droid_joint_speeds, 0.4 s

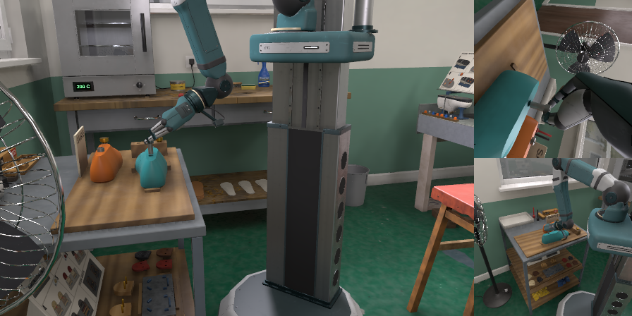R joints 28 66 134 -82 -66, 429 -224 139, 27 -76 -59, 94 33 0, 5, tips 15 34 124, 16 63 125, 7 45 63. Torso joints 832. Base. Camera 1130 513 369, -80 -53 -28, -55 84 -1

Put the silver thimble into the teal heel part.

[0.00, 0.01, -0.01, -0.01, 0.00, 1.00, 0.002, -0.001, 0.000, 0.000, 0.000, 0.000, 0.000, -0.002, 0.006, 0.000, 0.000, 0.000, 0.000]
